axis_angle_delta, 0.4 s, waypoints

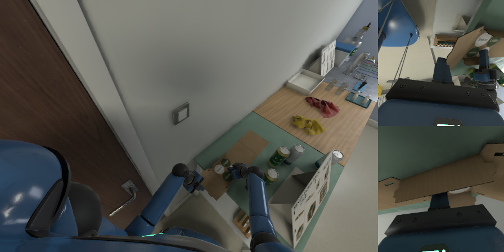R 561 -112 20, 36 41 -84, -76 65 -1, 0. L 377 35 89, 11 -45 -88, 84 -44 33, 0. Base. Camera 102 23 918, 62 19 -76, 29 -96 0

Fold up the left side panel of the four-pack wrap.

right position: -0.2 0.1 -0.4; rotation: 0.22 0.96 0.18 0.7; gripper: 0.0
left position: 5.5 -3.3 5.1; rotation: -0.45 -0.24 0.86 0.3; gripper: 0.0
base: 0.0 0.0 0.0
